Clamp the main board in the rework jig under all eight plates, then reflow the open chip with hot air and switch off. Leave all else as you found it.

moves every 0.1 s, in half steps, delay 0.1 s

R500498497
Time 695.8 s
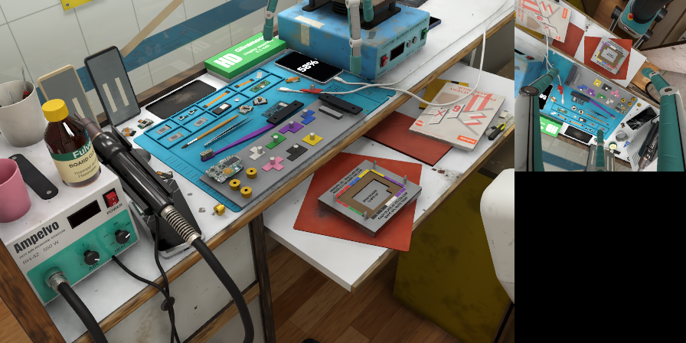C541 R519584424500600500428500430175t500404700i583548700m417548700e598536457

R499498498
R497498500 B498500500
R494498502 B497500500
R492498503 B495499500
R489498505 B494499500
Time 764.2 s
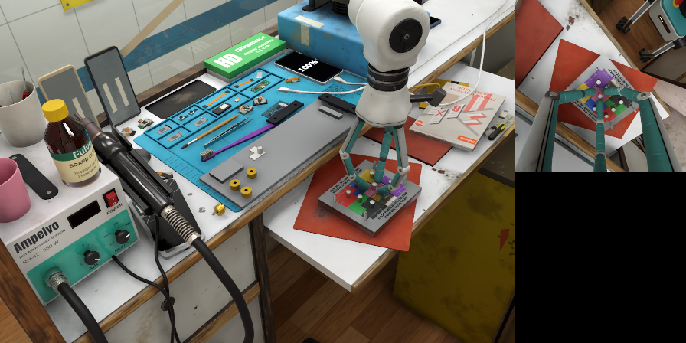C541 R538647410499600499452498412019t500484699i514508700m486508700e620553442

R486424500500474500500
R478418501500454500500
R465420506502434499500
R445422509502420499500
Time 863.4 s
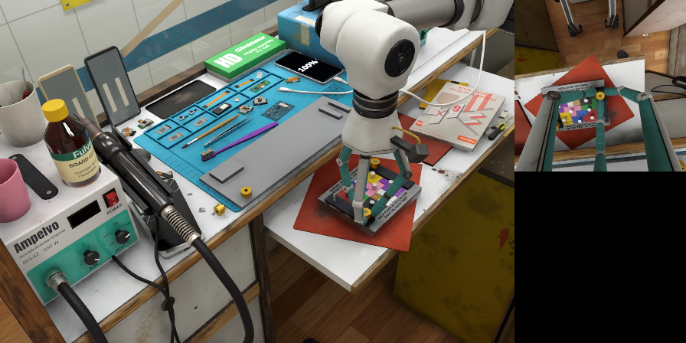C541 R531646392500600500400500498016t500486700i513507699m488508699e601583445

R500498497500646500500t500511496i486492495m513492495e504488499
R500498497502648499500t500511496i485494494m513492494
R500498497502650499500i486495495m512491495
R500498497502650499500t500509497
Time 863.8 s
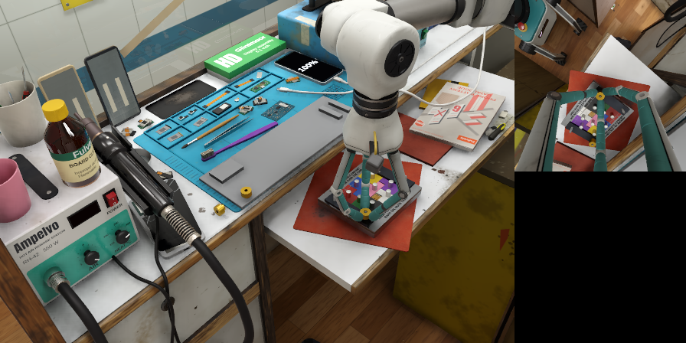C541 R531646392500600500422501563012t500488699i512505699m490507699e602581445

R499496498501650502500i485496495e508486501
R500496497501650502500
R502496499501650502500
R502498499500650500500e507484500
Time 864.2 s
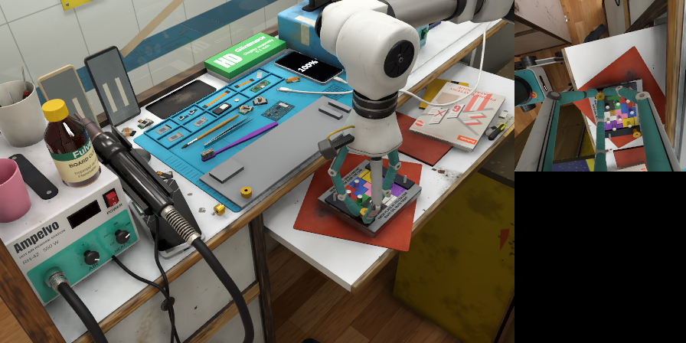C541 R531646392500600500507500600012t500488698i511505699m489507699e602578444

R502498499500650500500
R500496497500652500500
R500496497500652500500i485496495m513490494
R500496497502650499500e503482498
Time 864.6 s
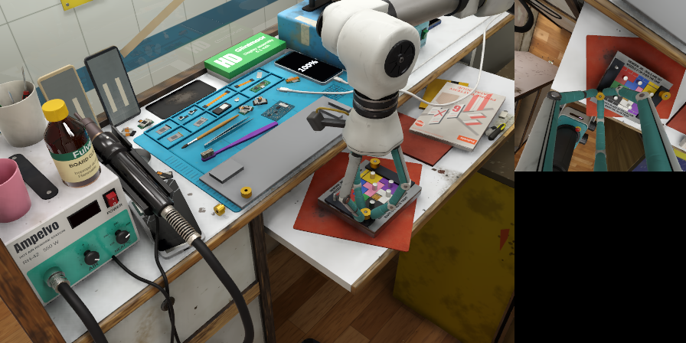C541 R531646392500600500580500559012t500488699i511505699m489507699e603575444

R500496497502650499500
R500496497502650499500
R500498497500650500500e505480497
R500496497501650502500
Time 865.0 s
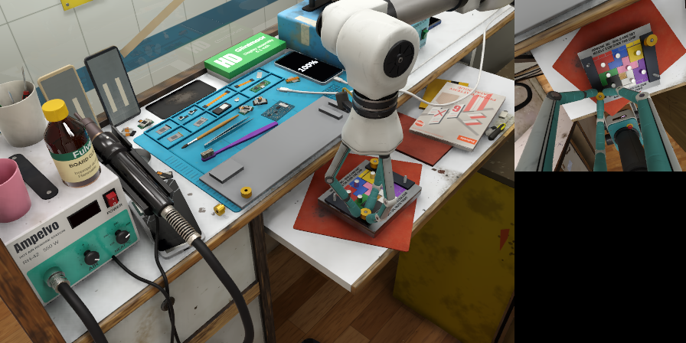C541 R531646392501600500597499477012t500488699i511506699m489507699e603572443

R500496497501650502500
R500496497500650500500
R500498497500650500500e504478495
R500496497500650500500
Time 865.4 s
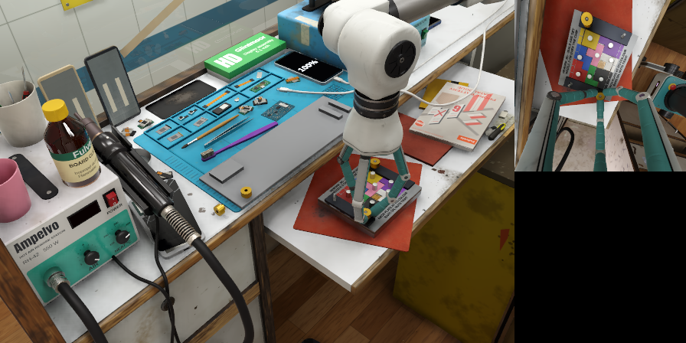C541 R531646392500600500546500411012t500488699i511506699m489507699e604568443

R498496497502650499500
R498496497500650500500e504472492
R499496498500644500500
R499496498500604500500i485497494
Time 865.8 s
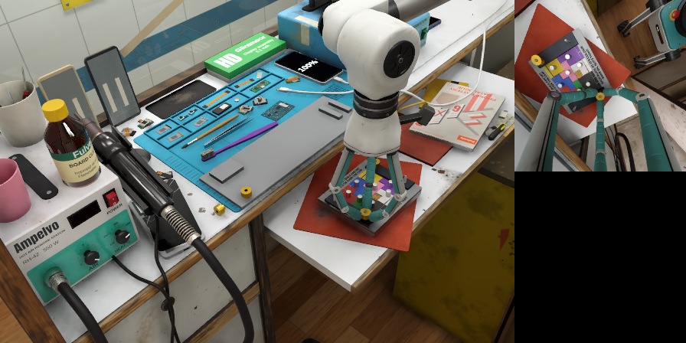C541 R531646392501600500463500407012t500488699i511506699m489507699e604563441

hold
hold
hold
hold
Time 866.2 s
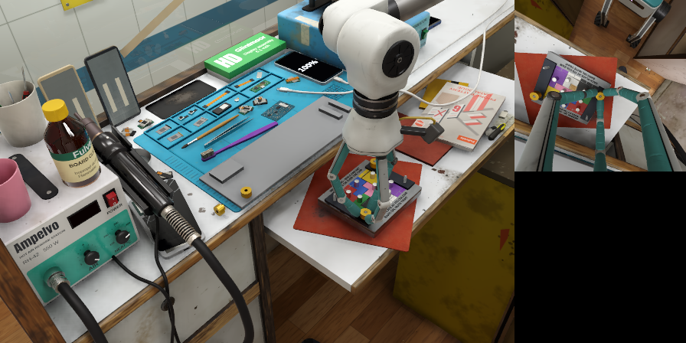C541 R531646392501600499426500433012t500488699i511506699m489507699e604560440

hold
R499494498501478502500t500504499i492498498m507495498
R499494498501452502500t500501500i500500501m500500501
R499492498500414500500t500499500i501500500m499501500
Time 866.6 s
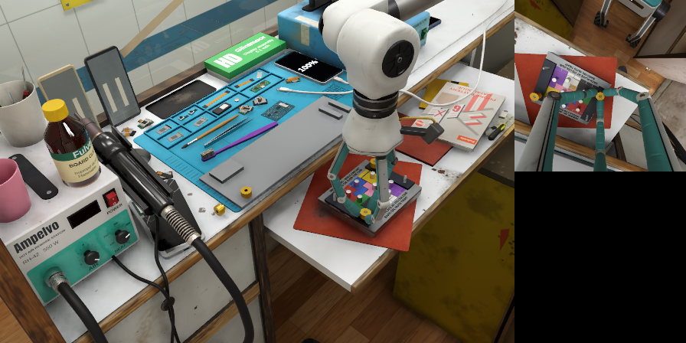C541 R531646392500600500427500431013t500487699i511506699m489507699e604561440

R500492497500382500500t500499499i501500499m499501499
R500494497500362500500t500498499i501501499m498501499e500528510
R500496497500354500500t500498500i501501500m498501500
R500498497500352500500i501501500
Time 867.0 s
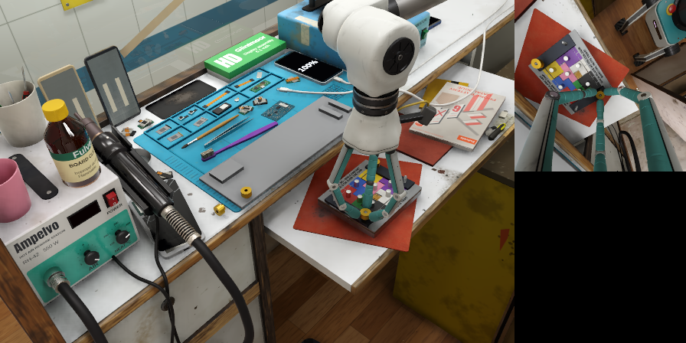C541 R531645392500600499477500403017t500485698i513507699m487508699e604564442

R500500497500350500500i501501500m499501500
R500498497500350500500t500499500i502501500m499501500e495530506
R500498497501350502500t500498500m499501500
R500498497501350502500t500498501
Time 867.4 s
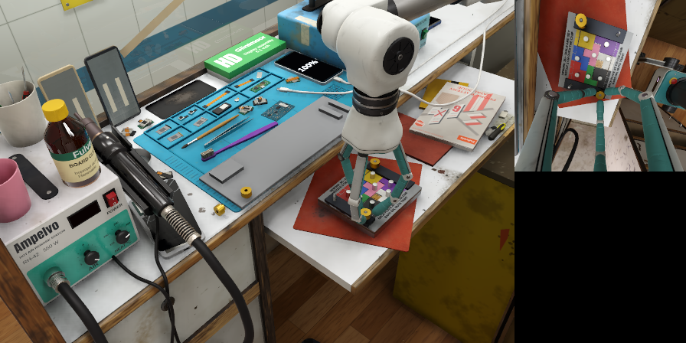C541 R531645392500600499559499419021t500484699i515509699m485509699e604569443

R500498497500350500500e500526507
R502498499500350500500m499500500
R500498497500350500500
R500498497500350500500
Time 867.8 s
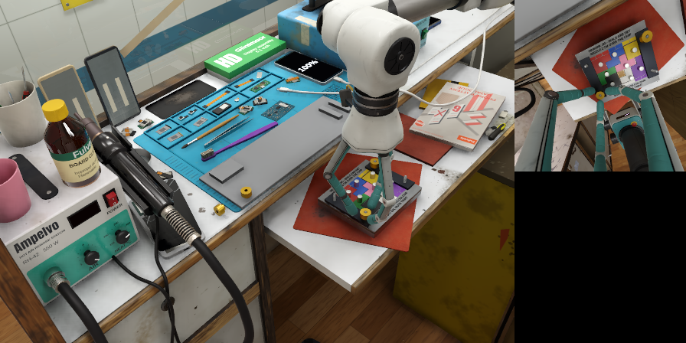C541 R531645392500600500600500492024t500482700i515509699m485509699e603572444

R499498498500350500500e498522504
R499498498500350500500
R500496497500350500500
R500498497500350500500
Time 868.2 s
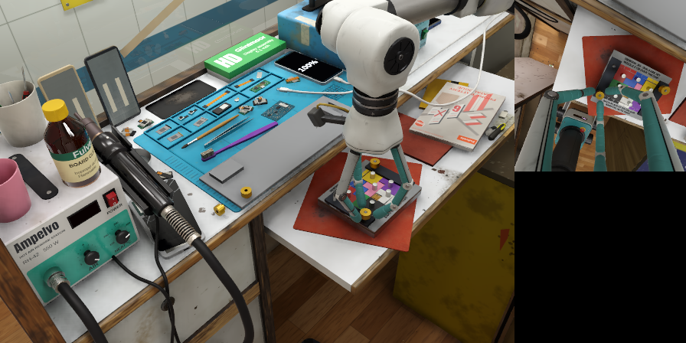C541 R531645392500600500571500570024t500482700i515509699m484509699e602576444

R500498497500350500500e501520504
R500498497500350500500
R500498497500350500500
R500498497500350500500
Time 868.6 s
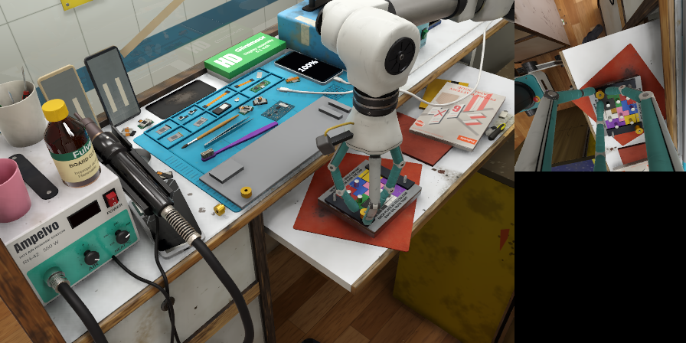C541 R531645392500600500493500600024t500482700i515509699m484509699e602579444

R500498497500350500500e500516503
R500498497500350500500
R499498498500350500500
R499500498500350500500
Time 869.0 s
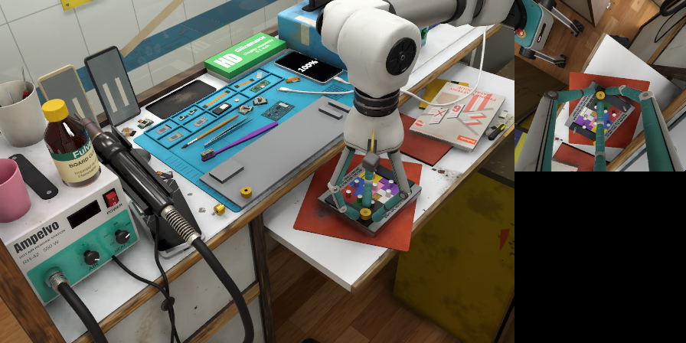C541 R531645392500600500420500560024t500482700i515509699m484509699e601581445

R499504498500358500500e501516502
R500502497500396500500
hold
hold
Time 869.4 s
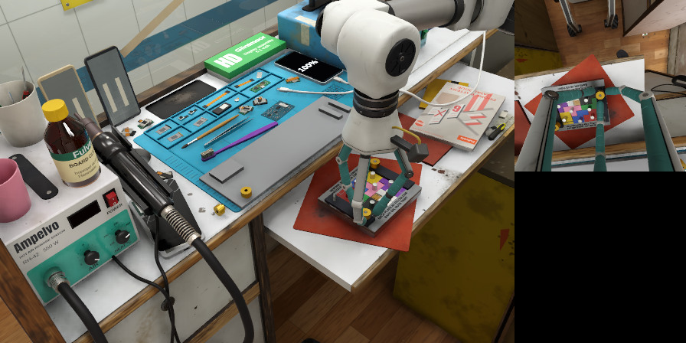C541 R531645392500600500401500485024t500482700i515509699m484509699e601584445

hold
hold
R500498497
R500498497502512499500t500506500i497498501m504498501
R500500497502532499500
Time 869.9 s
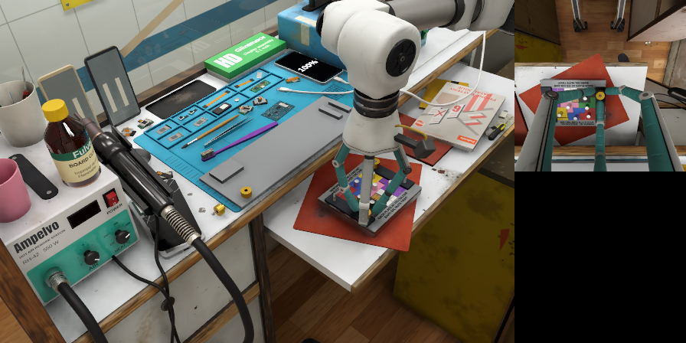C541 R531645392500600500403500476024t500482700i515509699m484509699e601584445

R500500497500564500500t500504500i496498500m504498500
R499500498500600500500t500504499i495497498m505497498
R499498498500628500500t500501499i498499499m501499499
R499498498500642500500i498500500m501499500e503490500
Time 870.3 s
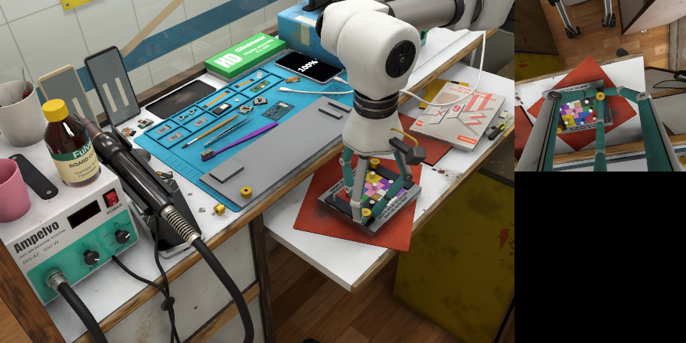C541 R531646392500600500400500506015t500487700i512507700m488507700e601584445

R500498497500646500500
R500498497500648500500m502498499
R500498497501648502500t500506498i493496497m507495497
R500498497503648500500t500510497i488492495m512493495e504486499
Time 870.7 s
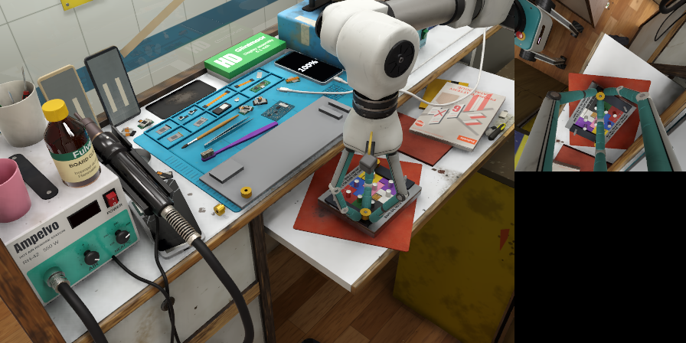C541 R531646392501600500429501570016t500486699i512507700m488507700e601582445

R500498497502648499500i488493495m512492495
R500498497500650500500t500509497i487494495
R500498497500650500500t500507498i488497496m508492497e507486500
R500498497501650502500m509491496
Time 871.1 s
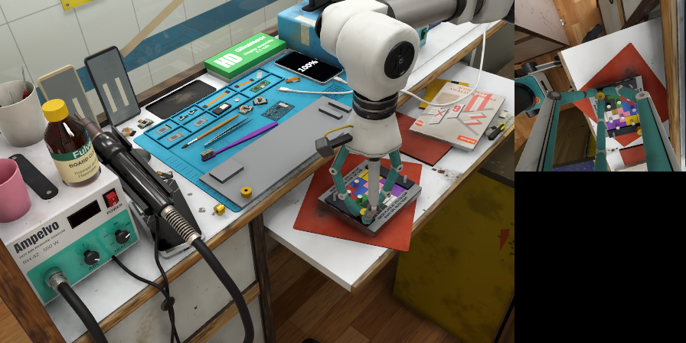C541 R531646392501600500516500599013t500488699i512504699m490508699e602579444

R500498497502648499500t500508498i487496496
R500498497500648500500t500507497i489497496m508492496
R500498497500648500500i488496496m509492496e503482498
R500498497501648502500t500507498i489496496m508492496
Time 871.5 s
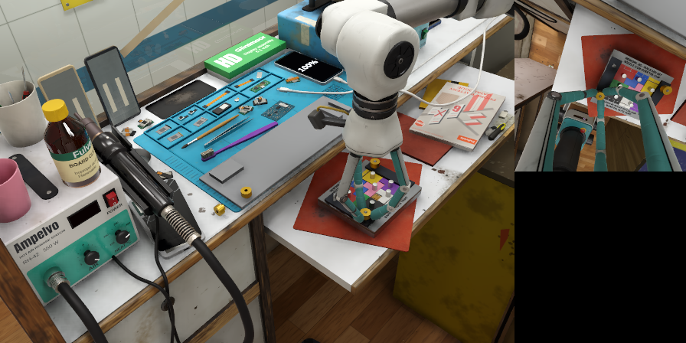C541 R531646392501600500585500553013t500488699i512505699m490507699e602576444

R500498497503648500500t500508498i488495496m510491496
R500498497500650500500t500510497i485494494m513490494
R500498497500650500500e502482496
R499498498500650500500i486494495m512490495
